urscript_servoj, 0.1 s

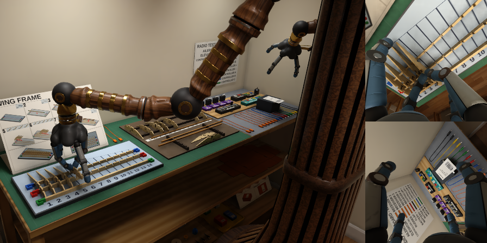R joints 106 81 -119 135 21 -70 -42, 485 -592 1093, 49 -41 -77, 12 90 -41, 195, tips 0 -110 179, 109 0 179, 0 109 179, -109 0 179. L joints 50 24 -7 72 3 -96 48, 528 692 839, 0 0 -100, 2 -100 0, 0, tips 0 8 177, 116 0 177, 0 -9 178, -116 0 177. Torso joints 535. Base. Camera -478 1077 1483, 67 -62 -40, -66 -75 5
servoj([1.8417, 1.4180, -2.0810, 2.3586, 0.3663, -1.2255, -0.7399]) # right
rq_move(0) # right
set_thumb([0.000, -0.110, 0.179]) # right
set_index([0.109, 0.000, 0.179]) # right
set_middle([0.000, 0.109, 0.179]) # right
set_ring([-0.109, 0.000, 0.179]) # right
servoj([0.8770, 0.4203, -0.1296, 1.2557, 0.0532, -1.6715, 0.8389]) # left
rq_move(255) # left
set_thumb([0.000, 0.008, 0.177]) # left
set_index([0.116, 0.000, 0.177]) # left
set_middle([0.000, -0.009, 0.178]) # left
set_ring([-0.116, 0.000, 0.177]) # left
set_torso([0.535])
set_base([0.000, 0.000, 0.0000])

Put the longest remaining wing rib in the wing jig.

servoj([0.8775, 0.4150, -0.1301, 1.2596, 0.0535, -1.6618, 0.8346]) # left
set_thumb([0.000, -0.021, 0.155]) # left
set_index([0.116, 0.000, 0.176]) # left
set_middle([0.001, 0.032, 0.141]) # left
set_base([0.000, 0.000, -0.0002])
